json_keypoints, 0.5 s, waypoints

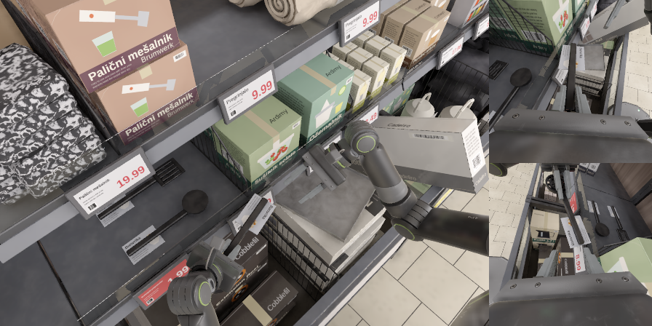R 573 -52 1247, 25 75 -61, 93 0 38, 50. L 574 166 1224, 33 -69 -64, -94 -30 -16, 17. Camera 271 322 2039, 47 -34 -81, -65 -76 -6
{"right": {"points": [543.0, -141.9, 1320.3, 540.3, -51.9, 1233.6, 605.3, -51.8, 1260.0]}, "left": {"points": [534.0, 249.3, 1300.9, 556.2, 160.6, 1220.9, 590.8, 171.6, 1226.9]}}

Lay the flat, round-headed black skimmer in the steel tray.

{"right": {"points": [543.5, -143.9, 1319.9, 540.8, -53.9, 1233.3, 605.8, -53.8, 1259.7]}, "left": {"points": [554.3, 147.5, 1284.4, 575.4, 57.5, 1207.2, 594.2, 58.4, 1214.0]}}
